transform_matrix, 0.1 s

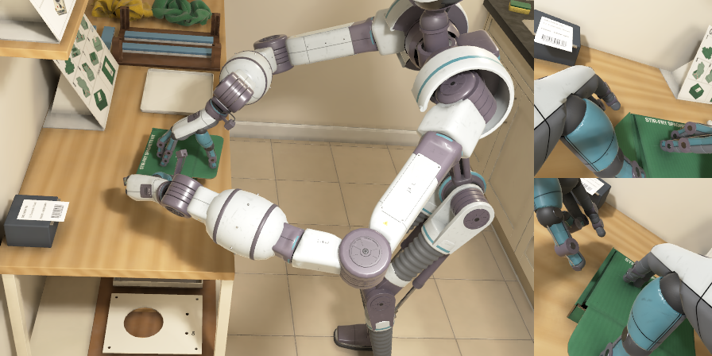R 718 57 103, -3 0 -100, 100 -9 -3, 118, tips 23 -9 152, 30 127 154, 6 131 155. L 812 155 105, -14 -84 -53, -98 5 18, 68, tips 22 2 153, 21 -118 154, 9 -54 93. Base. Camera 722 1582 1246, -12 -78 -61, -99 7 11
right matrix: 0.093 0.995 -0.034 0.718 0.996 -0.093 0.003 0.057 0.000 -0.034 -0.999 0.103; gripper: 0.118; thumb: 0.023 -0.009 0.152; index: 0.030 0.127 0.154; middle: 0.006 0.131 0.155
left matrix: 0.122 -0.982 -0.143 0.812 -0.545 0.055 -0.837 0.155 0.830 0.180 -0.529 0.105; gripper: 0.068; thumb: 0.022 0.002 0.153; index: 0.021 -0.118 0.154; middle: 0.009 -0.054 0.093
base: 0.000 0.000 0.000

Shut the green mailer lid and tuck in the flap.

right matrix: 0.094 0.995 -0.035 0.718 0.996 -0.094 0.005 0.056 0.001 -0.036 -0.999 0.103; gripper: 0.115; thumb: 0.023 -0.007 0.152; index: 0.030 0.130 0.153; middle: 0.006 0.129 0.155
left matrix: 0.076 -0.955 -0.288 0.827 -0.556 0.199 -0.807 0.144 0.827 0.222 -0.516 0.099; index: 0.022 -0.118 0.154; middle: 0.009 -0.055 0.092
